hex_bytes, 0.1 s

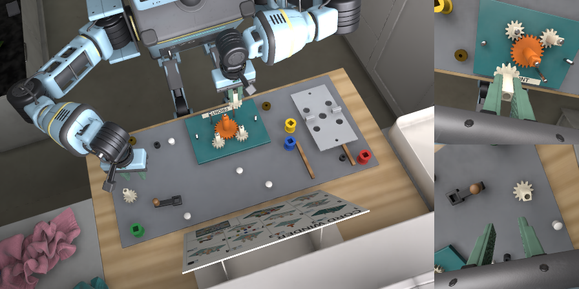R -307 948 397, 1 100 -1, -100 1 -2, 35. L -19 911 624, 0 100 -1, -96 0 -28, 14. Base. Camera 1062, -7 89 46, 100 8 0

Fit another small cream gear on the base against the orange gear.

85C8988668067FC83FAF97EB80E8308007FD7F8FFF800800800
